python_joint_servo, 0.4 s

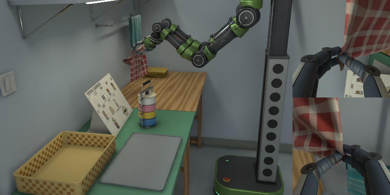R joints -8 40 91 -4 -104 6, 809 -143 381, 91 0 -40, 40 0 91, 0, tips 0 -5 143, 12 7 145, -12 7 145. L joints -13 41 89 -5 -104 10, 809 95 380, 91 -1 -41, -41 0 -91, 0, tips 0 3 143, 12 -8 146, -12 -9 146. Torso joints 666. Base. Camera 176 2124 787, 25 -91 -33, -97 -26 -4
right.servo_j([-0.141, 0.696, 1.583, -0.064, -1.822, 0.111])
right.gripper.move(0.000)
right.move_thumb(0.000, -0.005, 0.143)
right.move_index(0.012, 0.007, 0.145)
right.move_middle(-0.012, 0.007, 0.145)
left.servo_j([-0.222, 0.714, 1.546, -0.094, -1.809, 0.174])
left.gripper.move(0.000)
left.move_thumb(0.000, 0.003, 0.143)
left.move_index(0.012, -0.008, 0.146)
left.move_middle(-0.012, -0.009, 0.146)
torso.move(0.666)
base.move(0.000, 0.000, 0.000)

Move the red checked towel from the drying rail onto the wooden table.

right.servo_j([-0.136, 0.525, 1.584, -0.049, -1.758, 0.119])
right.move_thumb(0.000, 0.010, 0.135)
right.move_index(0.012, -0.005, 0.139)
right.move_middle(-0.012, -0.006, 0.139)
left.servo_j([-0.234, 0.549, 1.541, -0.074, -1.745, 0.203])
left.move_thumb(0.000, -0.012, 0.135)
left.move_index(0.012, 0.007, 0.139)
left.move_middle(-0.012, 0.006, 0.139)
